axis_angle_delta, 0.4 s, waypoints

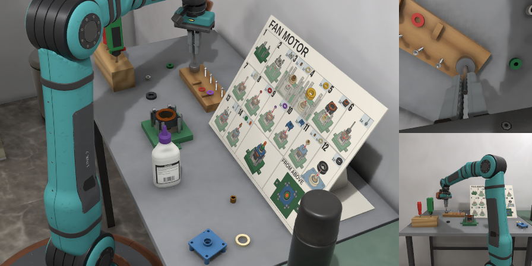R 637 246 105, 0 0 -100, -49 87 0, 7. Camera -248 -828 889, 50 60 -62, 77 -64 0

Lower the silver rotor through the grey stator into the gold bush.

position: -0.1 -0.1 2.5; rotation: 1.00 0.05 0.02 0.1; gripper: 0.1
